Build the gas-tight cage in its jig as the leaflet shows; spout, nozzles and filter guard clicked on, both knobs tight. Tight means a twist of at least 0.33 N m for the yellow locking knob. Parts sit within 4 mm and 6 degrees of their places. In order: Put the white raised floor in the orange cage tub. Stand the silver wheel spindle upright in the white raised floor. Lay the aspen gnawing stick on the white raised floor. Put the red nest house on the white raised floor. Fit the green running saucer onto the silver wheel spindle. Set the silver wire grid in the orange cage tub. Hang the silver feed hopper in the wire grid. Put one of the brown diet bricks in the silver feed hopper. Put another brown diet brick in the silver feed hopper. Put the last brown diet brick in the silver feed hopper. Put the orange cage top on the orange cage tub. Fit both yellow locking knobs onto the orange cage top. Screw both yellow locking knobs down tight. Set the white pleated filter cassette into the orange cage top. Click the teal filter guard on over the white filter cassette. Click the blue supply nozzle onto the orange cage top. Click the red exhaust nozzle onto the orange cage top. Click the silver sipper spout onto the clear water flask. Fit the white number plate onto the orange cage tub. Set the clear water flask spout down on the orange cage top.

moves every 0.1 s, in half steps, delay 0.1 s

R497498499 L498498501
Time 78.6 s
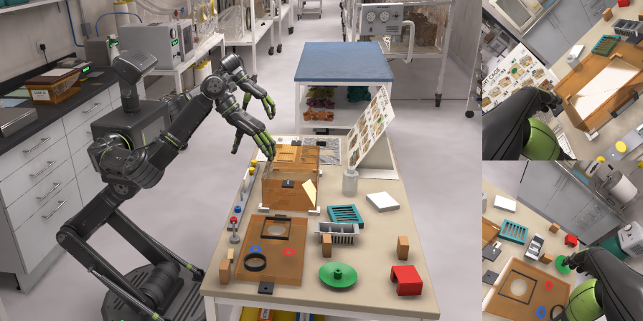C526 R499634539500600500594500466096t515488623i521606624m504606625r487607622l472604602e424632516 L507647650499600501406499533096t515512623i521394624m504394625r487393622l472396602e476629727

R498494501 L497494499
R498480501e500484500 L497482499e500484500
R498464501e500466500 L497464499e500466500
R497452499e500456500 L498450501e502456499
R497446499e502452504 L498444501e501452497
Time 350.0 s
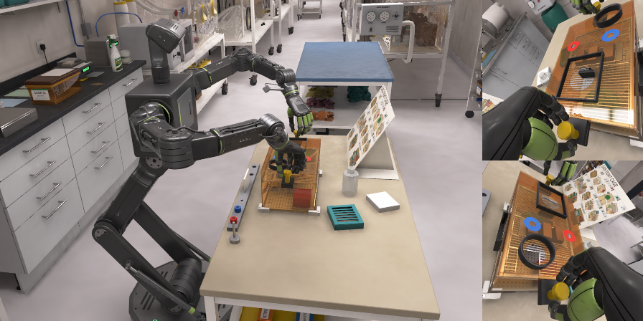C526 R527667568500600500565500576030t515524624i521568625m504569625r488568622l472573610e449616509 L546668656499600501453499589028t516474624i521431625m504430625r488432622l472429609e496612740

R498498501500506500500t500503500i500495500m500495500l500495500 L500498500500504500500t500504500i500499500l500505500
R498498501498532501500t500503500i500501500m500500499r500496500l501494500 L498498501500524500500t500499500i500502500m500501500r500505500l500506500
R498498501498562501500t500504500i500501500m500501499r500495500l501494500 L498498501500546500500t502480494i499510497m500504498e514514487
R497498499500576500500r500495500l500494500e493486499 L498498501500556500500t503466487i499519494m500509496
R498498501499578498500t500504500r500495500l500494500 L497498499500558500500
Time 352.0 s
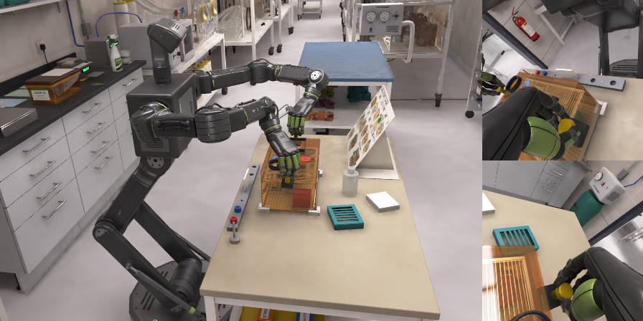C526 R529667570501600500558500419013t499534621i522556624m506569625r488560622l473562610e471607527 L547668656498600499576502565011t530462622i521431626m503440624r488440622l472437609e511620716

Rt512516496i499495498m500492498 Lt494495499i500508498m501500500
Rt500499500i500501500m502500500r500501500l500501500 Lt500501500i499499500m500499500r500499500l500499500
Rt500497500i500503500m501503500r500503500l500503500 Lt499502500i499497500m499496500r500497500l500497500
Rt501496500i500505500m501505500r500506500l500505500 Lt498505500i500495500m499494500r500495500l500495500
Rt508486501i499515501m500511499r500510500l500513500 Lt492514502i500492500m500487501r500489500l500489500
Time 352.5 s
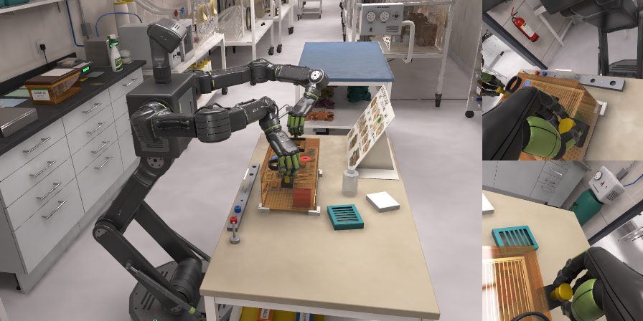C526 R529667570501600500557500418017t498532621i523557624m506571626r488561622l473563610e471607527 L547667656499600500577501564014t532464622i521429626m502440624r487439622l472436609e511620715

Rt514486503i499518502m499509500r500511500l500510500 Lt488515502i500494499m501486501r500492500l500489500
Rt513491503i498517501m499502500l500508499 Lt488511502i500500499m502488501r500494500
Rt509498502i498508501m499495501 Lt491505501m502497501r500496500
R500488500i499500500m499493500 L502488499i500503500
R501472502t502501500i500496500 L501472502t497501500m501503500
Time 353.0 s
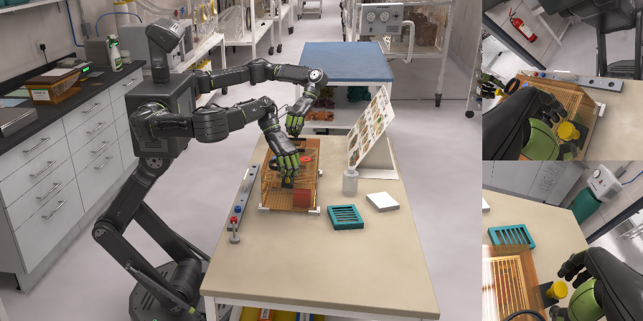C526 R528666569500600500556500417043t513519624i521578625m505576626r488574622l472576609e471606527 L546667656499600501577501563040t518479624i521425625m504424625r487427622l472424609e512619715

R497446499500496500500t502501500 L498448505499496498500t498500500m500502500e498470501
R491422495500490500500 L498428510501490497500t499504500i500497500m500497500r500496500l500496500
R480414485500474500500e456464474 L500424529500472500500t499516500i500484500m500484500r500485500l500485499
R472422471500454500500e431474452 L503436551500450500500t499527500i500474500m500476501r500477500l500476495
R467440466500444500500 L506456567499436498500m500477500
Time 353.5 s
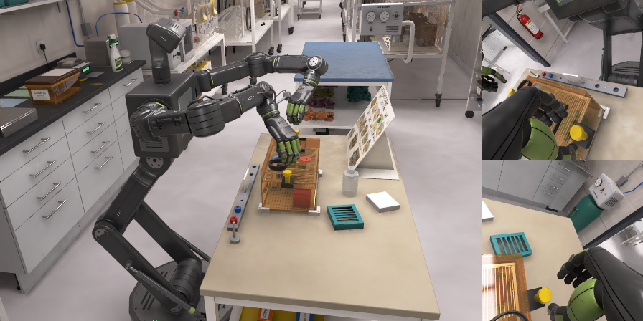C526 R527651567500600500564500423038t515520624i521574625m504573625r488574622l472576609e465600524 L547653659499600501570500571047t515484624i521422625m504422625r487422622l472418610e510613718

R466454467500442500500 L508474571499430498500i500488500r500486499
R467466466500444500500 L510490572498428501500e445498579
R470474467500446500500 L510498572498430501500
R470480467500448500500 L508504573499430498500
R471484469500450500500 L508508573499430498500
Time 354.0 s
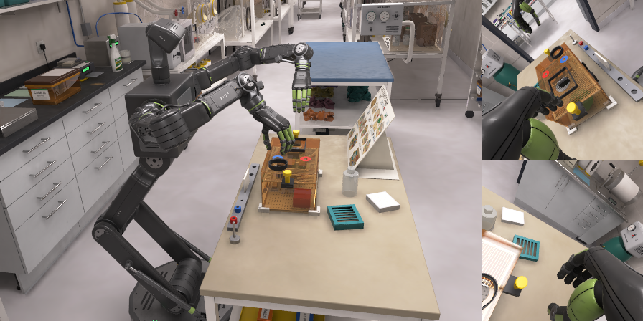C526 R518640558500600500594500465038t515520624i521574625m504573625r488574622l472576609e444603510 L550648678499600500514501599093t515507624i521399626m504399625r487399622l472400605e495611740

R472486471500452500500 L508510571498430501500
R472488471500452500500 L508514571498430501500
R474490470501454502500 L508520571499430498500
R474492472501454502500 L509524568499432498500
R474494472500454500500 L507524554498448501500
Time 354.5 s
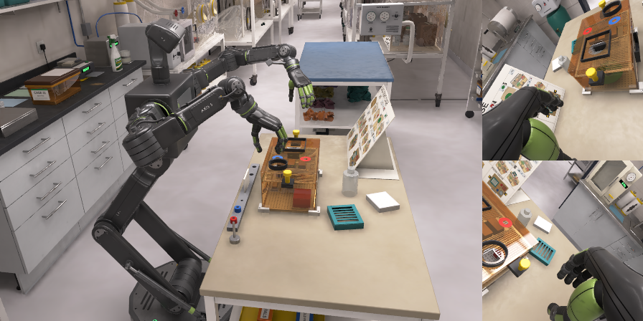C526 R511637550500600500600500510038t515520624i521574625m504573625r488574622l472576609e428611504 L552652698500600499450501587093t515507624i521400626m504399625r487399622l472400605e478616755

R473496473500454500500 L503522536500466500500
R474498472500456500500 L500514515500482500500
R474502470500456500500
R476506476500460500500
R480510480500468500500
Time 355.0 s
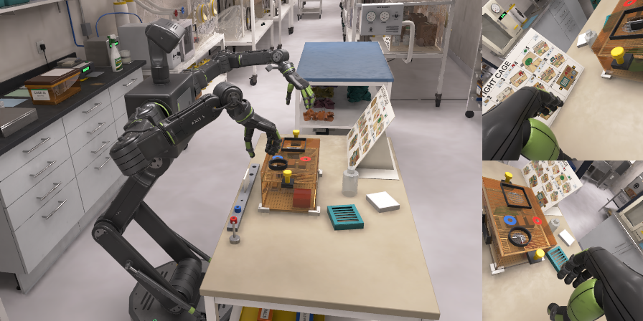C526 R504636543500600500587500550038t515520624i521574625m504573625r488574622l472576609e420615502 L554657706501600498427502569093t515507624i521400626m504399625r487399622l472400605e472619759

R487508490500482500500 L498496501
R494502496
hold
R498498501500500500500
hold
B501497493
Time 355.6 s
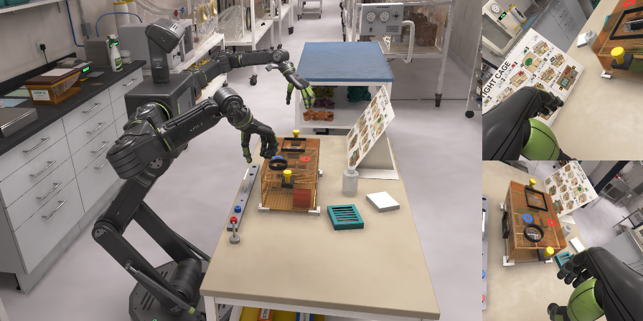C526 R502638541500600500578500562038t515520624i521574625m504573625r488574622l472576609e419617502 L554657706501600498427502569093t515507624i521400626m504399625r487399622l472400605e472619759

B501490479
B502481461
B503474447
B503469437
B503467434
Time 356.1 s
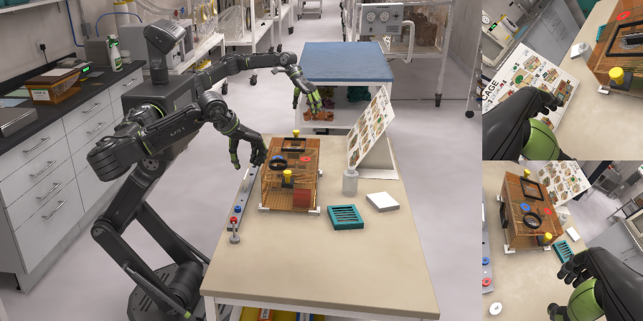C526 R488638522500600500586500552038t515520624i521574625m504573625r488574622l472576609e397617492 L561657679500600498437502577093t515507624i521400626m504399625r487399622l472400605e489619739

B503468435
B503472442
B502478453
B501485468
B501493485
